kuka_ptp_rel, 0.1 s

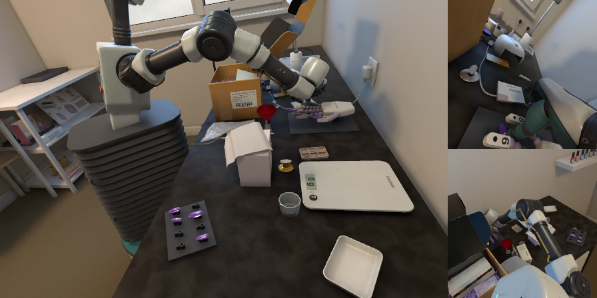R joints -41 131 73 40 44 64, 646 -408 786, 17 16 -97, 72 65 24, 63, tips 15 -6 124, 15 100 126, 6 44 74, -10 40 66, -21 39 60. Torso joints 137. Base. Camera -5 -1057 1195, 31 78 -55, 87 -46 -16

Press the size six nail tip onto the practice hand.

PTP_REL {A1 0.55, A2 -0.30, A3 0.92, A4 -0.28, A5 -0.63, A6 -0.16}
